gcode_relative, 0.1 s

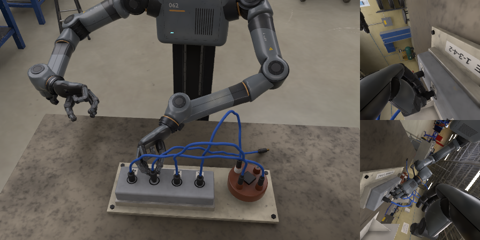R 571 -300 228, 89 43 -17, -42 90 10, 38, tips 17 20 124, 26 74 125, 6 74 125, -13 40 67. L 678 -66 119, 87 20 -45, -20 98 5, 9, tips 16 -34 122, 24 -57 124, 6 -61 124, -14 -43 56. Base. Camera 1186 77 856, -70 -8 -71, -11 99 0

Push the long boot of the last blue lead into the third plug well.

T1 G91 G1 X0.0 Y0.0 Z0.0 A0.0 B0.0 C0.0 S37.9
T2 G91 G1 X-0.4 Y0.2 Z-3.5 A0.0 B0.0 C0.0 S0.0
